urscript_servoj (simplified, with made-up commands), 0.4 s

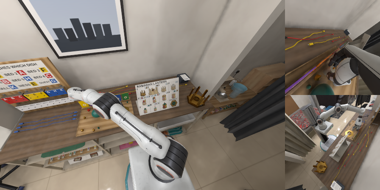R joints -42 64 52 -69 107 86, 640 344 841, -8 -10 -99, 34 -94 7, 22, tips 21 43 176, 34 87 178, 9 87 177, -14 57 93, -30 56 84. Torso joints 531. Base. Head -15 48. Camera 18 138 1596, 65 -17 -74, -26 -97 0
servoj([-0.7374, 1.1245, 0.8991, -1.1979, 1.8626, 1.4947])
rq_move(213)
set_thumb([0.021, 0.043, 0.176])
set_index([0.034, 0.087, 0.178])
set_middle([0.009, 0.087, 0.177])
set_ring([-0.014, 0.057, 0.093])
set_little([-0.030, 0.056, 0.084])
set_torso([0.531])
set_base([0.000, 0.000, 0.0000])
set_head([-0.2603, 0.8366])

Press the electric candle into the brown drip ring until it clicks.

servoj([-0.7372, 1.1164, 0.9073, -1.1977, 1.8620, 1.4951])
rq_move(243)
set_thumb([0.023, 0.060, 0.172])
set_index([0.032, 0.079, 0.175])
set_middle([0.008, 0.081, 0.175])
set_ring([-0.014, 0.057, 0.086])
set_little([-0.029, 0.057, 0.078])
set_head([-0.2613, 0.8367])
